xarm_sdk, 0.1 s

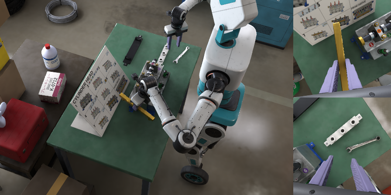R 355 -181 972, 0 0 -100, -73 -68 0, 50. L 391 343 1032, 23 -8 -97, -35 -94 -1, 19. Base. Camera 78 1233 2517, 16 -54 -83, -94 -34 4
right.set_servo_cartesian([355.5, -180.9, 971.9, 180.0, 0.2, -47.0])
right.set_gripper_position(335)
left.set_servo_cartesian([391.3, 342.7, 1032.4, -179.6, -14.0, -20.6])
left.set_gripper_position(128)
base.move(0.0, 0.0, 0.0)

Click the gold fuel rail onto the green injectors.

right.set_servo_cartesian([355.5, -180.9, 971.7, 180.0, 0.2, -47.0])
left.set_servo_cartesian([376.4, 296.6, 1035.0, -180.2, -13.8, -28.3])
left.set_gripper_position(2)
base.move(0.0, 0.1, 0.0)
